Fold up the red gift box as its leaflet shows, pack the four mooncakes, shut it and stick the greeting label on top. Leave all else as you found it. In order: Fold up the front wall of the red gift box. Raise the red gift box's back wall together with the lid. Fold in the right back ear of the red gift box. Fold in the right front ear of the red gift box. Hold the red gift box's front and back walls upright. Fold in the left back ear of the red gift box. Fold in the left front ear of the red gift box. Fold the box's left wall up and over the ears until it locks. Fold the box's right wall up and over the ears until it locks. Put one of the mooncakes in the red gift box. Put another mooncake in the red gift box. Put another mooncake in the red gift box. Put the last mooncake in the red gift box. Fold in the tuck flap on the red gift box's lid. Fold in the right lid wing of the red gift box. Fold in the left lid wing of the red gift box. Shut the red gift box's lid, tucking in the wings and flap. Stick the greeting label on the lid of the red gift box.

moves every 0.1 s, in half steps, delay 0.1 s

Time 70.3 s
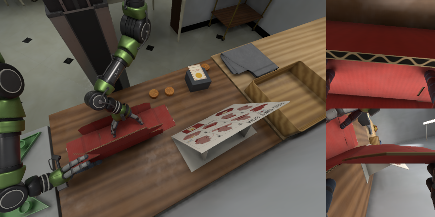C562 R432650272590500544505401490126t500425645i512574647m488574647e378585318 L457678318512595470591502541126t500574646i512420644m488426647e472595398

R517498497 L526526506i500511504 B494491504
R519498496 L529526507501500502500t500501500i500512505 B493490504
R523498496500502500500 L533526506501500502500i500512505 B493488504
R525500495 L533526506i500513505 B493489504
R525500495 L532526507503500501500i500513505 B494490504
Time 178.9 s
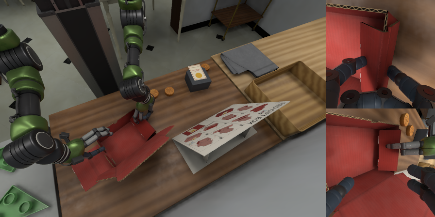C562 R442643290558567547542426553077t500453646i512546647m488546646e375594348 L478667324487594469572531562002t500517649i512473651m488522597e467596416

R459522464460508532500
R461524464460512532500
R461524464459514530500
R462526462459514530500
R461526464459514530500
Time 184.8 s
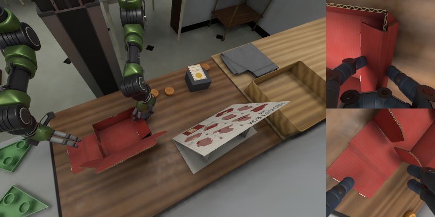C562 R401655292550586491584449483076t500453646i512546647m488546646e362595377 L476667325480594473584530544001t500516649i512473651m488522597e467595418

R496498500523532471500 L499498503
R497500499524532470500
R497502499524532470500
R499504498526532469500
R500506496524532470500
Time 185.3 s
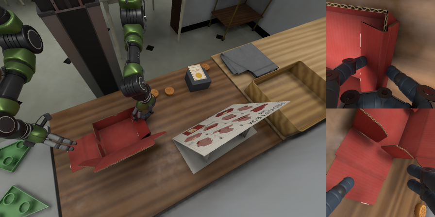C562 R401654292565576491566438457076t500453646i512546647m488546646e365595375 L476667325480594473585531543001t500516649i512473651m488522597e467595418

R502506495527530471500
R502508495527530471500
R502506495527530471500
R502508495526532469500
R502508495526532469500
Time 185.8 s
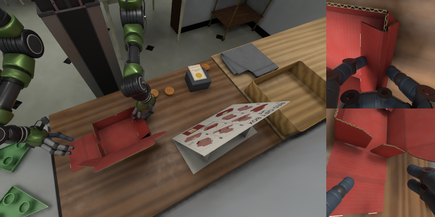C562 R402655291577563489542438434076t500453646i512546647m488546646e367596371 L476667325480594473585531543001t500516649i512473651m488522597e467595418

R502508495526530469500
R502506495524528473500
R500504496519520480500
hold
R501500502504506495500
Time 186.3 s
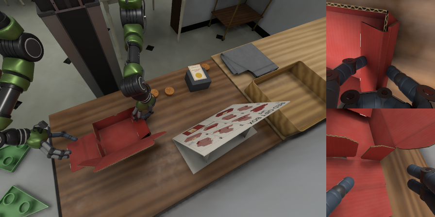C562 R402657289585551483517444419076t500453646i512546647m488546646e368596367 L476667325480594473585531543001t500516649i512473651m488522597e467595418

hold
hold
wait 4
R500500504
hold
hold
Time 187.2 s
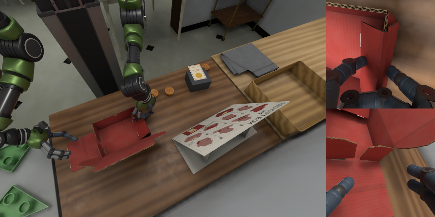C562 R403657289585550482515445418076t500453646i512546647m488546646e368596367 L476667325480594473585531543001t500516649i512473651m488522597e467595418

hold
hold
Rt500485500i500514499m500483500
Rt500487501i500514500m500488503
Rt500481498i500520497m500480498
Rt500476494i500521495m500480496
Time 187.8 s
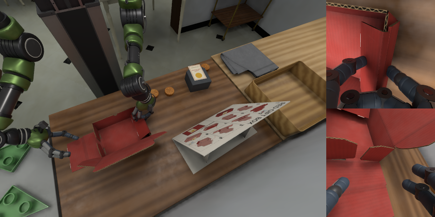C562 R403657290585550482515445418087t500442646i512556647m488536647e368596367 L476667325480594473585531543001t500516649i512473651m488522597e467595418

Rt500478493i500521493m500480495
Rt500482493i500517494m500481494
Rt500485493i500513495m500482492
Rt500488494i500509496m500482491
Rt500489494i500508497m500484491
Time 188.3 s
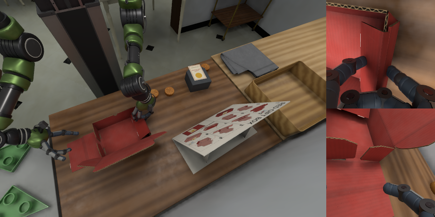C562 R403657290585550482515445418116t500412638i512583639m488507640e368596367 L476667325480594473585531543001t500516649i512473651m488522597e467595418

Rt500490493i500507497m500487493
Rt500491493i500506497
Ri500507496
Ri500506496
Ri500506496
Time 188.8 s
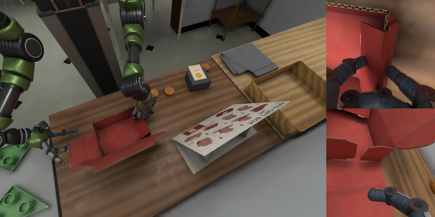C562 R403657290585550482515445418126t500397627i512595634m488489630e368596367 L476667325480594473585531543001t500516649i512473651m488522597e467595418

R501502502503498501500i500505496
R514516504513494502500i500505497
R531534506524488502500
R543548508534482504500i500501499
R551556508539480503500
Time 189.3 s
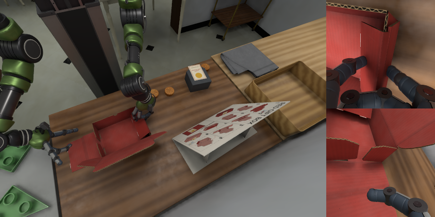C562 R404659290585551487517449416126t500396626i512604628m488489630e367596364 L476667326480594473585531543001t500516649i512473651m488522597e467595418

R551558508541478507500i500500499
R553556512541480507500i500504496
R553550516541482511500
R553544525540484514500
R552538528537486516500
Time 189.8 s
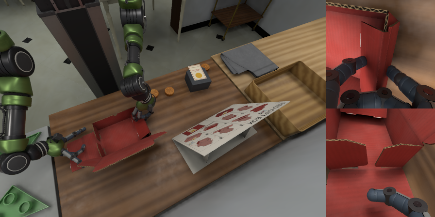C562 R414670292583554512530474408126t500396626i512601631m488489630e368594345 L476667325480594473585531543001t500516649i512473651m488522597e467595418

R552532530532488516500
R548524528523492512500i500503497
R542518525514496508500
R529516515507498505500
R518518511
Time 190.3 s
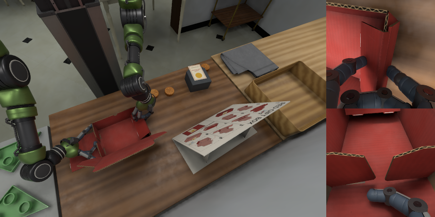C562 R424677297577557530539496408126t500396626i512602630m488489630e374590330 L476667325480594473585531543001t500516649i512473651m488522597e467595418

R507514505
hold
Rm500502501
Rm500504503
Rm500505504
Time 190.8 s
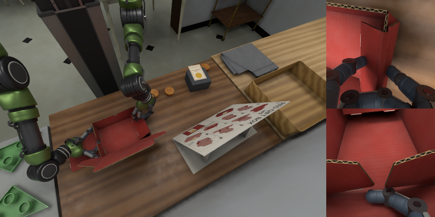C562 R427679298576557531539498408126t500396626i512602630m488488628e376589327 L476667326480594473585531543001t500516649i512473651m488522597e467595418

Rm500506506
Rm500507508 Lt500499500i500500499
R498506504m500507508 Lt500499500i500489500
Rm500508508 Lt500499500i500486500
Li500486500
Rm500509508 Li500492500
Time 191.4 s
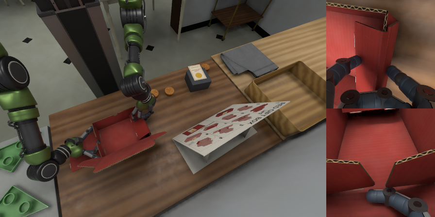C562 R426679298576558531539498408126t500396626i512602630m488488629e376589327 L476667326480594473585531543008t500517649i512461651m488522597e467595418

Li500504500
Rm500510509 Li500509500
Rm500511509 Li500513500
Li500518499
Rm500512509 Li500519498
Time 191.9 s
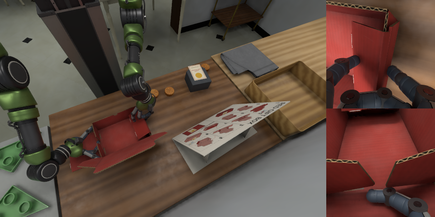C562 R426679298576558531539498408126t500396626i512602630m488489629e376589327 L476667326480594473585531543008t500518650i512463652m488522597e467595418

Lt500498499i500520497
Li500520497
Li500519496
hold
Rm500511509
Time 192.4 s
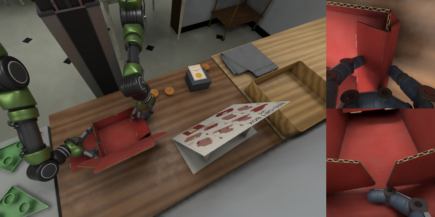C562 R426679299576558531539498408126t500396626i512602630m488489629e376589327 L476667325479594473585531543007t500519650i512469652m488522597e467595418

Rt500509508i500499501m500510509
Rt500514512i500493506
hold
Ri500494505
Rt500505503i500496503
Ri500499501m500509508
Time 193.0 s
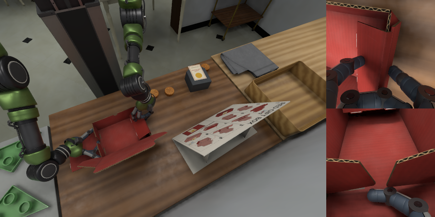C562 R426679299576558531539498408119t500407636i512596635m488489630e376589327 L476666325479594473585531543006t500519650i512470651m488522597e467595418

Ri500501499
hold
hold
Rm500508507
hold
hold
Rt500513508i500498502m500499500
Rt500514508i500497502
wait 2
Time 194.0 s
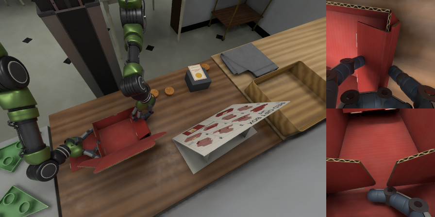C562 R426679299576558531539498408116t500409637i512596635m488490630e376589327 L476666325479594473585531543006t500519650i512470651m488522597e467595418

hold
Rm500497500
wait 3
Lt500511499i500479500
Lt500514498i500478500
Lt500515498i500478499
